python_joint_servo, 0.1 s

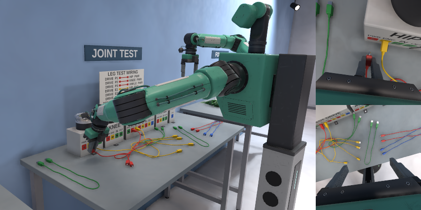R joints 118 34 -97 110 -66 90 -105, 492 -99 390, 0 0 -100, 0 -100 0, 110. L joints 41 77 -60 100 63 -56 37, 563 533 56, 37 6 -93, 14 -99 -1, 14. Torso joints 692. Camera -418 1121 537, 67 -71 -22, -72 -70 4
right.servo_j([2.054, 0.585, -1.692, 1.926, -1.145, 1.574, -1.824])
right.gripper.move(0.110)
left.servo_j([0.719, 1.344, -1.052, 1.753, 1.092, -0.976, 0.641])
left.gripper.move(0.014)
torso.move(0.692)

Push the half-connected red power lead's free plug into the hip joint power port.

left.servo_j([0.722, 1.332, -1.051, 1.740, 1.088, -0.978, 0.633])
left.gripper.move(0.000)
